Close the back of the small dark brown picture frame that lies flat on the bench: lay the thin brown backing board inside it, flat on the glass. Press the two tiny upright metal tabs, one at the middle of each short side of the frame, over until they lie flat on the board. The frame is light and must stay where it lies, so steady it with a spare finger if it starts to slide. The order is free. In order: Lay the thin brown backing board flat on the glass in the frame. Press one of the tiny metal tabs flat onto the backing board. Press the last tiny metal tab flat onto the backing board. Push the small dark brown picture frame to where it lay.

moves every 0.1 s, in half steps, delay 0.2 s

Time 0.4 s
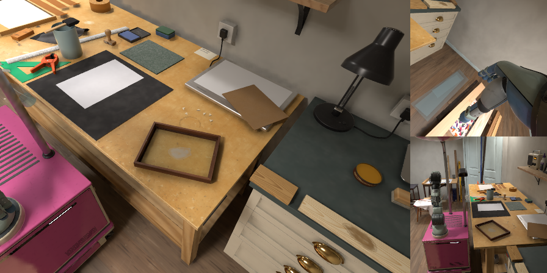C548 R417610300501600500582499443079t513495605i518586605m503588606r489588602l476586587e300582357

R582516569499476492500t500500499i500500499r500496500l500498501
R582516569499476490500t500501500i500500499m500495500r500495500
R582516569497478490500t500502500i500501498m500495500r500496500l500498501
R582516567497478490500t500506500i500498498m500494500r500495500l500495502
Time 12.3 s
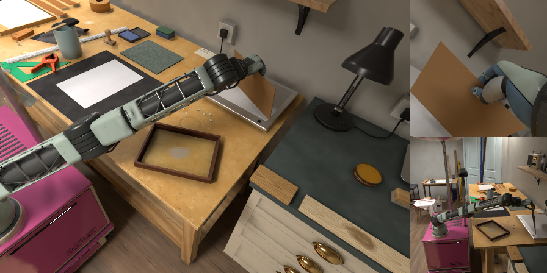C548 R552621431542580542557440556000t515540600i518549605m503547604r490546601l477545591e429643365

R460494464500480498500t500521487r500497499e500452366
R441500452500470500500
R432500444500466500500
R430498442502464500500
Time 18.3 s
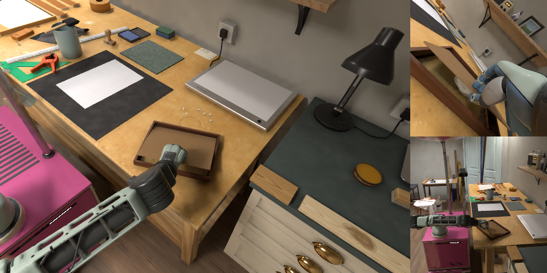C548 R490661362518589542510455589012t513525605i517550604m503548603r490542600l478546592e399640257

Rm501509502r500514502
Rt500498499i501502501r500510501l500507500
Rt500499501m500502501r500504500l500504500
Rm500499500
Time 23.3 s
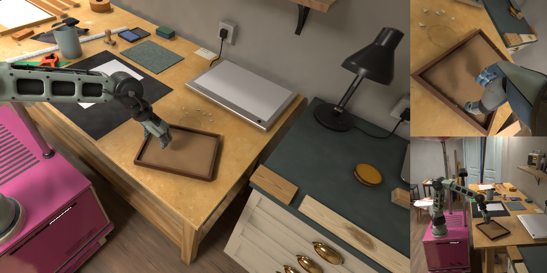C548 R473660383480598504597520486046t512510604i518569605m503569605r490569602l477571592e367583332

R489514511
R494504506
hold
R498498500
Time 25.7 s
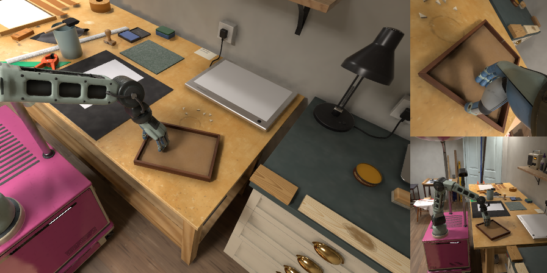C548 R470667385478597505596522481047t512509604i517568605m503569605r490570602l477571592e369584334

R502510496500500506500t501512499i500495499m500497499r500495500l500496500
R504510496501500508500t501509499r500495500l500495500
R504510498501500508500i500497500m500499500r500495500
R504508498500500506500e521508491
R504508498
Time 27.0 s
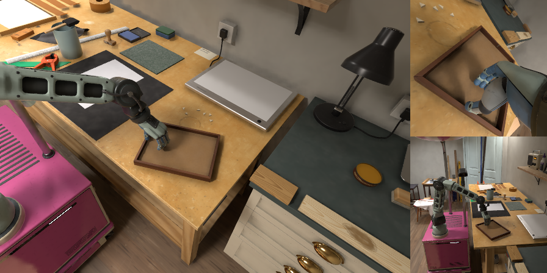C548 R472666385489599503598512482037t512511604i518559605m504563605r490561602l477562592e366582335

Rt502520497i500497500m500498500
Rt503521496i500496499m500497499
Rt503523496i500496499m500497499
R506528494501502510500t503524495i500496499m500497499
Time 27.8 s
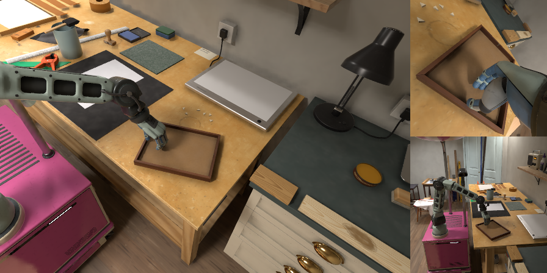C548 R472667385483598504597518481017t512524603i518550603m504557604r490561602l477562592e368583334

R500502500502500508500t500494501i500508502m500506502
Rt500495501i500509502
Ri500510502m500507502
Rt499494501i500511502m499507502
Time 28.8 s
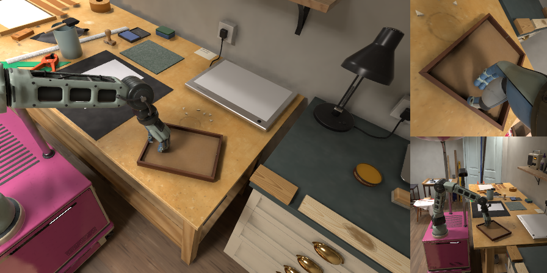C548 R473667384468595507593533482025t513521605i517557605m503559605r490559602l477561592e376586332

R488512501497500486500t502524492i500489497m500494498
R490510501495500478500t501515495i500493498r500498500
R490508501494500474500t499490503i500504502m500501502
R492506502494500474500m500504503r500500501
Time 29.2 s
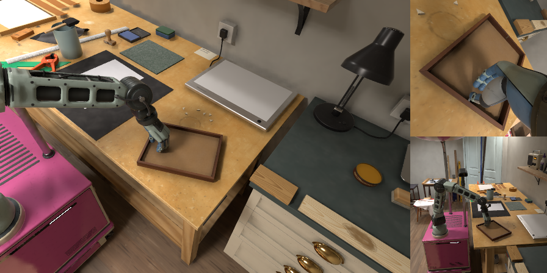C548 R472668384472596506594529483007t513533602i517551604m503554604r490557602l476558592e373585333

R492506501495502478500t499485504i500509503m500505503
R492508502497502482500t499486503i500509503m500505503
Rt499484503i501510502m500505503
Rt499482503i501510502m500506502
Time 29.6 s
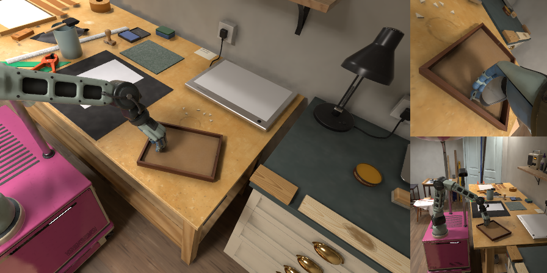C548 R472668384490599502598510481004t514535602i517550604m503552604r490556602l476558592e366582336

R496510500t498480504i501510502
Rt498479504m500506502
R494508500t498477504
R494498502t498476504i500508501
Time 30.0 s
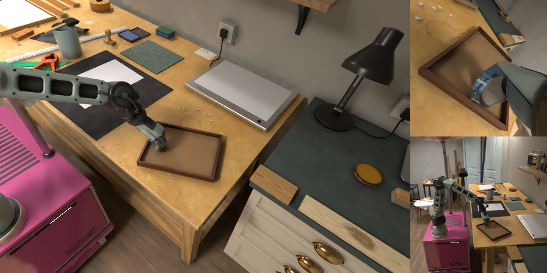C548 R472668384495600501598505481009t514533602i518554605m503555605r490556602l476558592e364582336

R494484502t497475503
R496470502t498482501i500502500
R502462500500498498500t500498499i500499499m500502499r500504500l500504500
R528462496498500494500t501509499i500498499m500501498
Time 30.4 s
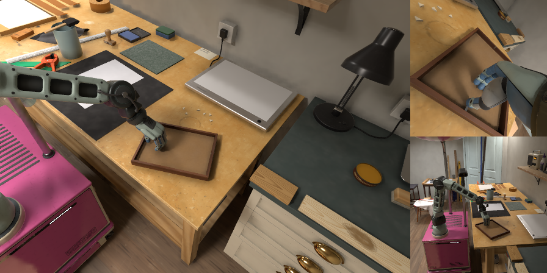C548 R471667384494600501598506481035t512513606i518561606m503559607r490556602l476558592e363581336

R556466490497500488500t501496499i500499499m500502498r500506500l500506500
R573482489497500484500t501506499i500502499m500503499
R581492489497500480500t500501499i500505500m500505500r500506500l500506500
R583498489497500480500
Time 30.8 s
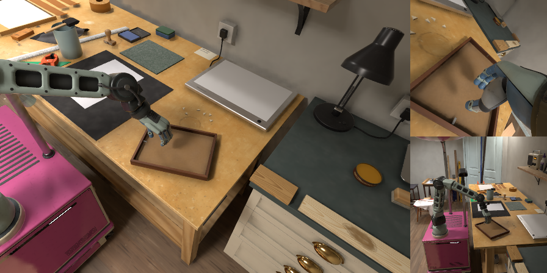C548 R478659383499600500598501481035t512513605i518560605m503560605r490560603l476562592e365582336

R585498487497500478500t500498500i500506500m500505500r500505500l501506500
R585500487497500478500m500504500r500504500
R583502487497500480500t500497500i500504500m500504500e554526503
R577510489497500484500t500498500r500502500l500502500
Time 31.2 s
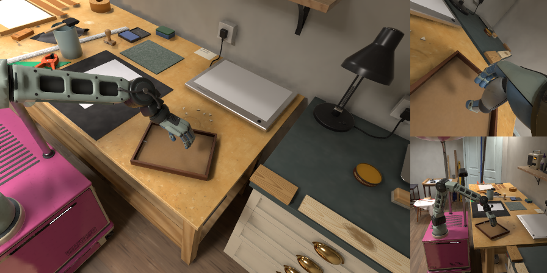C548 R497659381513599498597487481039t512513604i518565605m503565605r490566603l476568592e376586337

R569518490497500488500t500498500
R550522493
R534520496
R516510499
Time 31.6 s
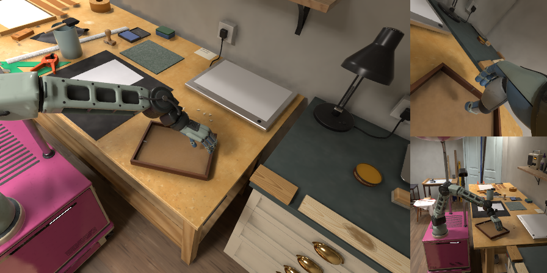C548 R515661378524597495595476482046t512510604i518569605m503569605r490569603l477571592e388592338

hold
hold
hold
hold
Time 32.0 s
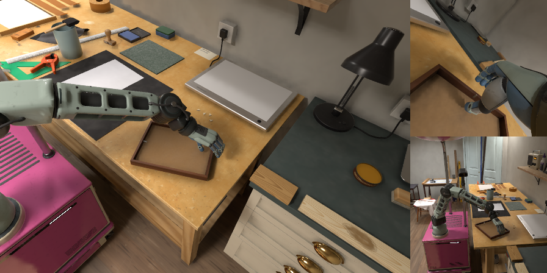C548 R520664377525597495595475482047t512509605i518569605m503569605r490569603l477572592e392595338

R480498503
R464500506
R470504506
R484508503500500498500
R492512501500498500500
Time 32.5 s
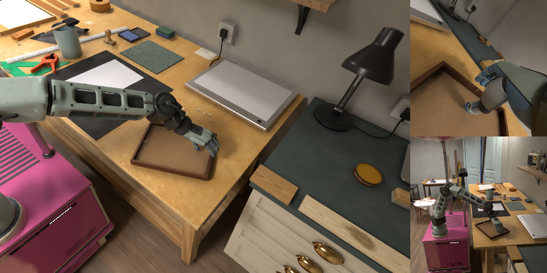C548 R515665378525597495595475482047t512509605i518569605m503569605r490569603l477572592e389593339

R496512502
R498510500
R500512500
R500512500
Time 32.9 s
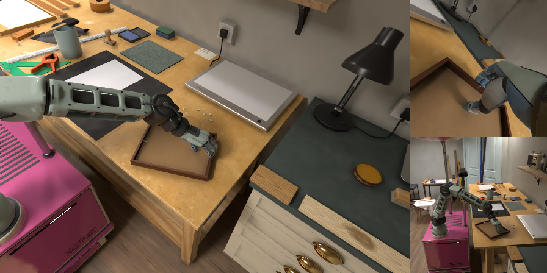C548 R514667378525597496595475483045t512511604i518569605m503569605r490569603l477572592e388593339

hold
Rt501497501
Rt501496501
Rt501499501r500498500l500497500
R498512500498502496500t501506500i499497500m500498500
R496512500498502494500t501514498i499492499m500496499r500496500l500495500
R494514500498500494500t502520496i499489499m500494499r500496500l500496500
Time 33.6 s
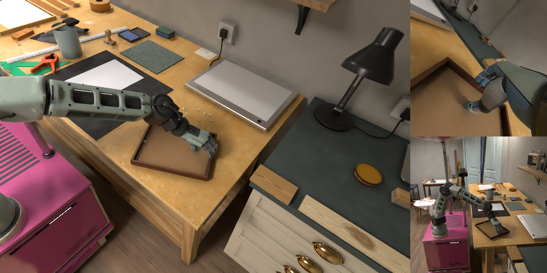C548 R514667378524597496595475483045t512512604i518569605m503569605r490569603l477571592e388593339

R494512500498500494500t502519496i500490499m500493499r500495500l500496500
R492508501500500496500t501514496i500491499m500490500
R492508501500500498500t501509497i500493498m500488499
Rt499484504i500505501m500490501
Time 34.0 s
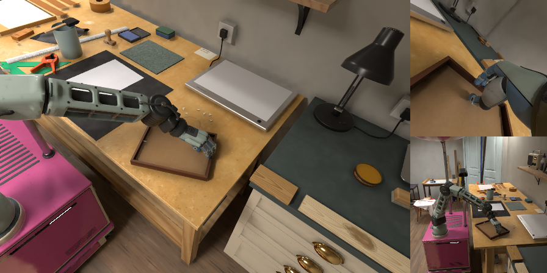C548 R513667378528596494594471483023t514529602i517559605m503570604r490564603l477566592e387592341

Rm500490501
Rm500491501
Rt499492501m500493500
Rt499491501m500494500
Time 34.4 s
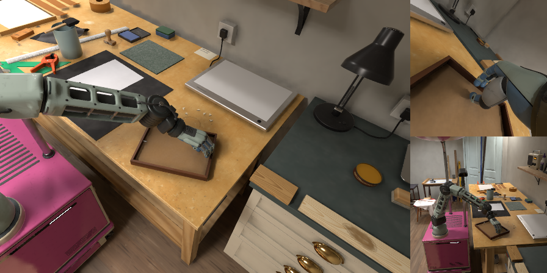C548 R512668379530595494594470483024t513525603i517559605m503564605r490562603l477564592e386591341

Rt499490502
Rt499488502
Rt499487502m500496499
R498508500500500500500t499486502
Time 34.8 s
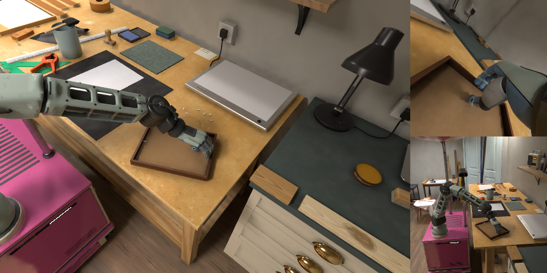C548 R512667379529595494594470483025t513523603i517561605m503561606r490562603l477564592e386591341

Rt498485501
R496508502500500502500i500499500m500496499r500499500l500498500
R498510502501500508500t498485502
R498512500501500514500t498485502r500498500l500498500
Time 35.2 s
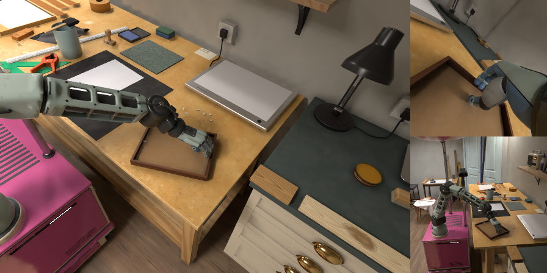C548 R513667378530595495594470483025t513523604i517561605m503560606r490562603l477564592e386591341

R498512500503500522500t498485502i500499500m500496499
R500514500506500528500t498484501
R502516500506500532500t498484501
R502516500506500532500t498484501m500497499
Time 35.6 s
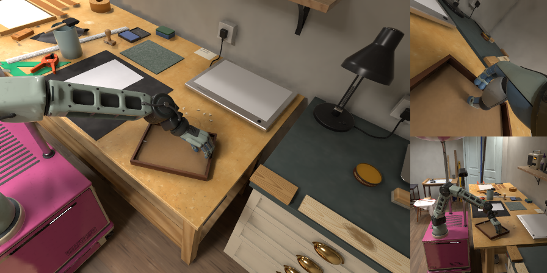C548 R513667379518598497597482482026t513521604i517560605m503559605r490560603l477562592e388593339

R500514500503500520500m500501500
Rt500496500
Rt500499500m500507502
Rt501500500m500508502
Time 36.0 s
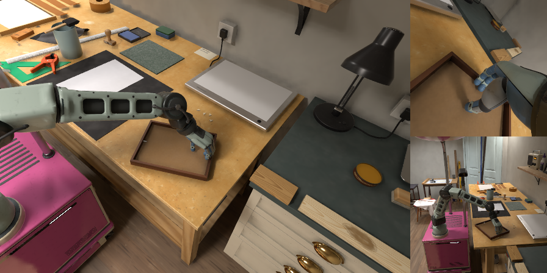C548 R513668379501600500598499482034t511510605i517560605m503553603r490560603l477562592e395597334

Rt501501500m500509502
R502510498t501503499m500510502
R506510496t501504500m500511503
R509510491t501505500m500511503
R511510489t501505500m500511503
R511510489t501506499m500511502
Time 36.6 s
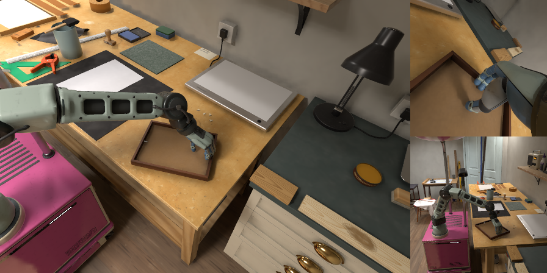C548 R513668378501600500598499482033t512513605i517560605m504556604r490560603l477562592e396597334

R509510491t501506499
R506506494t501506499m499511502
R502502496t500506499
R502500496t500504500
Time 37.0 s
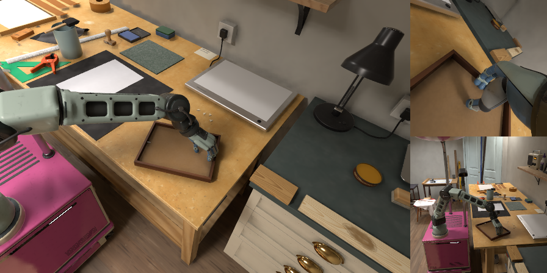C548 R515668377501600500598499482031t513516604i517560605m504559605r490560603l477562592e397598334

R500496498t499500500
R500494498t499498501
R500490498m500503501
R498486500m500501501
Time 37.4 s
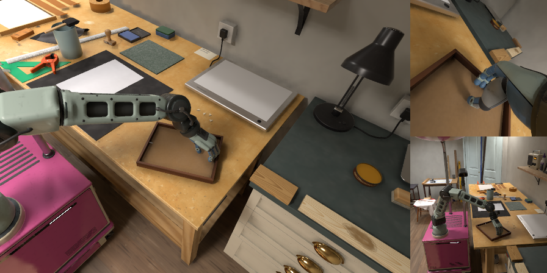C548 R515668377501600500598499482028t513521604i517560605m503564606r490560603l477562592e397598334

R496482500m500497500
R498474500m500494499
R498470500m500494499
R498480502m500495499
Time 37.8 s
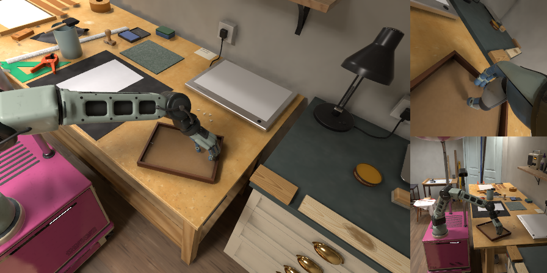C548 R515666377501600500598499482032t512519605i517560605m503566607r490560603l477562592e396598333

hold
R498496500
hold
hold
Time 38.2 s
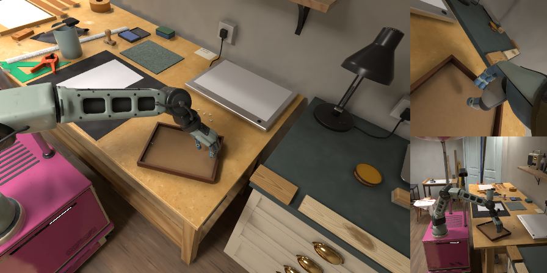C548 R515662377501600500598499482028t512519605i517560605m503560606r490560603l477562592e396598333

hold
R508502499
R518506497
R516514497
R506518500
R500516500
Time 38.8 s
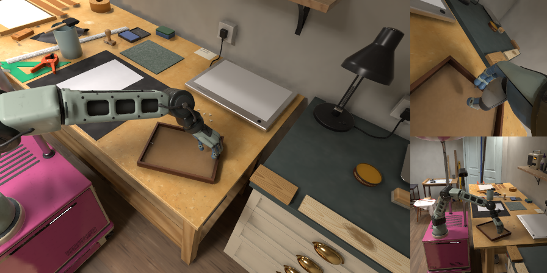C548 R518664376501600500598499482028t512519605i517560605m503560606r490560603l477562592e398599333

R498514500
R498510500
R498506500
R496504500m500502500
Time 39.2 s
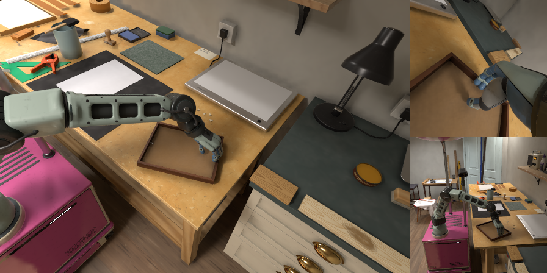C548 R519667376501600500598499482028t512519605i517560605m503558605r490560603l477562592e399600334

R492504501
R488504501
R486504501m500501501e497498490
R488504501e497498490
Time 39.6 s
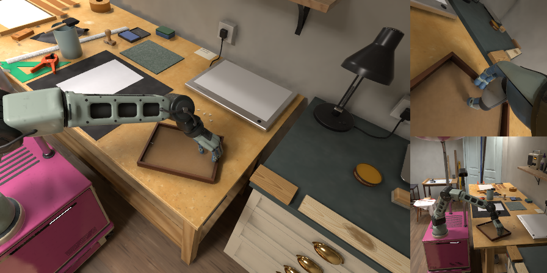C548 R518667376501600499598499482029t512519605i517560605m503561605r490560603l477562592e399600334

R492498499
R494494500
R496492500m500499500
R496490500
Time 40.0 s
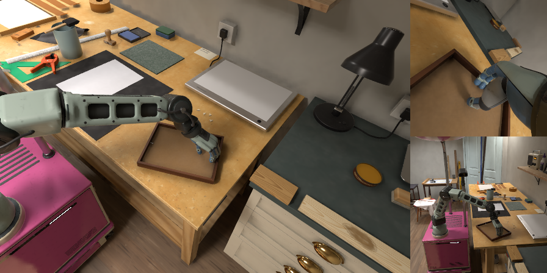C548 R516668376501600500598499482028t512519605i517560605m503561606r490560603l477562592e398599333

R498490500
R498486500
R498482500
R498472500
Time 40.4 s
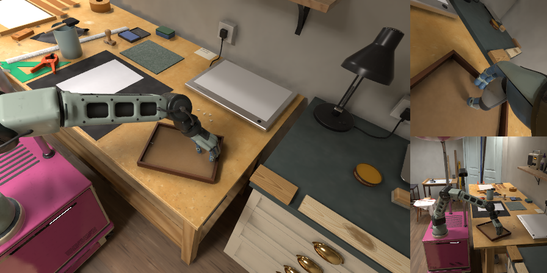C548 R516667376501600500598499482028t512519605i517560605m503560606r490560603l477562592e397599332

R500468500
R500476500
hold
hold
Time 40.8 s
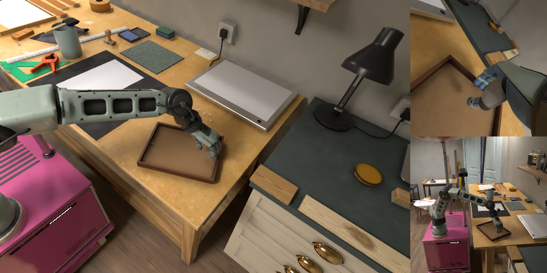C548 R516661376501600500598499482028t512519605i517560605m503560606r490560603l477562592e397598332

hold
R522502499
R544506495
R546512493
R532514494500500500500
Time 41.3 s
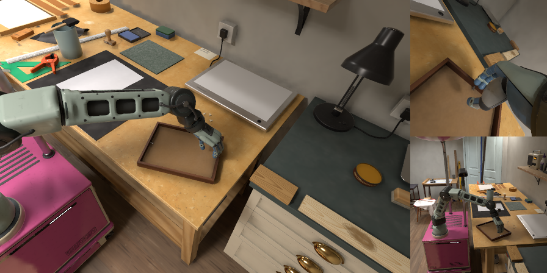C548 R520662376501600500598499482028t512519605i517560605m503560606r490560603l477562592e399600333

R514520495
R500520498
R490512501
R486502503
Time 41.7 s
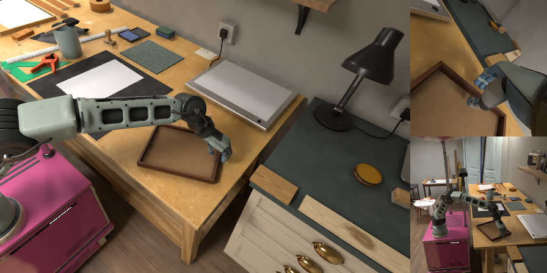C548 R526666374500600500598500482028t512519605i517560605m503560606r490560603l477562592e405605333

R484498503
R484498503
R486498503m500500499
R490496503
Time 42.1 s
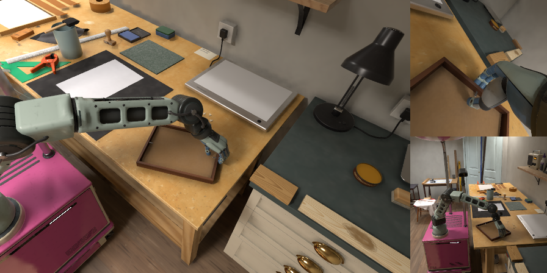C548 R523667375500600500598499482028t512519605i517560605m503560606r490560603l477562592e404604333

Ri501499500
hold
hold
R498490500t500497500i500502500m500502500r500503500l500502500
R500482500t500496500i500504500m500503501r500504500l500504500
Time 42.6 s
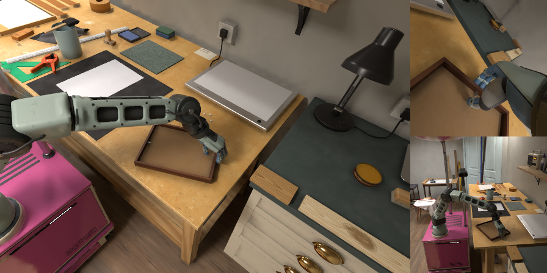C548 R522667375500600500598500482028t512519605i518560605m503560605r490560603l477562592e402602333

R500464500t500495500i500506500m500505501r500505500l500505500
R494450500i500503500m500503500l500503500
R474432506t500494500i500505500m500505500r500505500l500505500
R451422511t500497500i500502500m500502500r500502500l500502500
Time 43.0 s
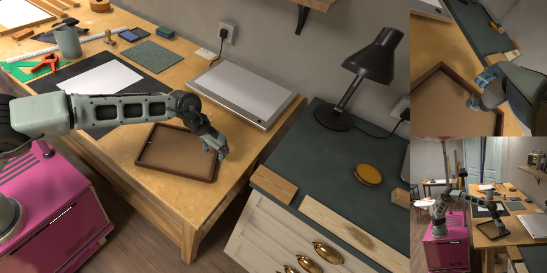C548 R522661375500600500598500482037t512515605i518565605m503565606r490565603l477567592e401602333

R431430514t500493500i500506500m500506500r500506500l500506500
R417444515t500497500i500502500m500503500r500503500l500502500e430454494
R409456520t500493500i500507500m500507500r500508500l500507499
R405462520t500497500i500503500m500503500r500503499l500502500
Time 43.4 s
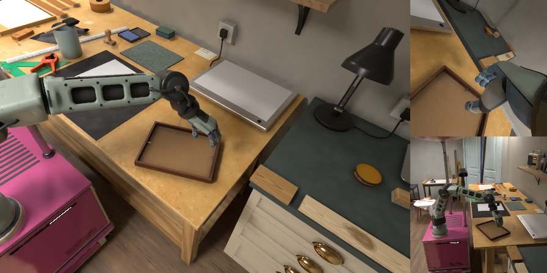C548 R511648377501600500598499482046t512510605i518569606m503569606r490569603l477572592e393595333

R401464522t500492500i499508500m500508500r500508499l500507498
R401466520t501496500i499504500m500504500r500504500l500503499
R403466520t501492500i500508500m500508500r500508500l500506497
R407468520i500505500
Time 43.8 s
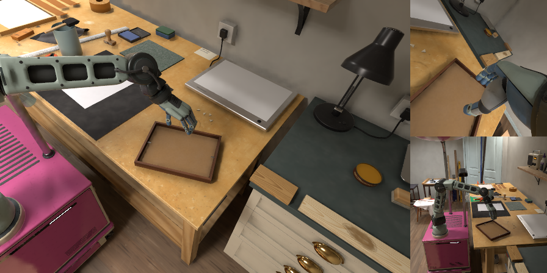C548 R490640382501600500598499482059t512504605i518575606m503575606r490576602l476577591e375586334

R423474517t500494500i500505500m500506500r500505500l500505498
R443480512
R470490506
R490494503
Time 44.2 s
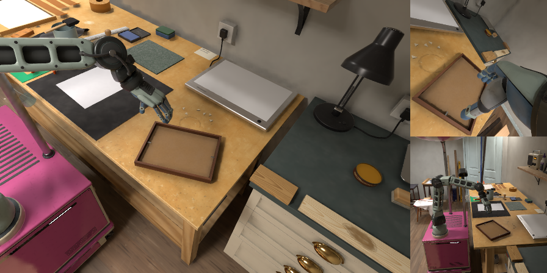C548 R473634385501600500598499482073t513496605i518582606m503582606r490582602l477581589e356580336

hold
hold
hold
hold
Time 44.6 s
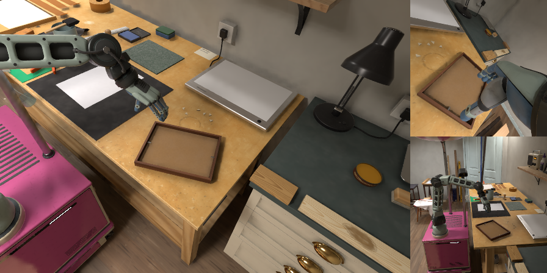C548 R470634386501600500598499482075t513495605i517583606m503583606r489583602l476584588e353579337

hold
hold
hold
hold
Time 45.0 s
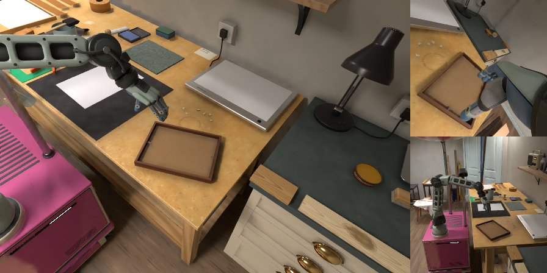C548 R471634386500600500598500482075t513495605i517583606m503583606r489583602l476584588e353579337

hold
hold
hold
hold
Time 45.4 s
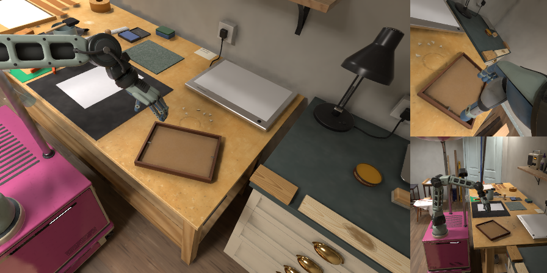C548 R471634386500600500598500482075t513495605i517583606m503583606r489583602l476584588e353579337

done
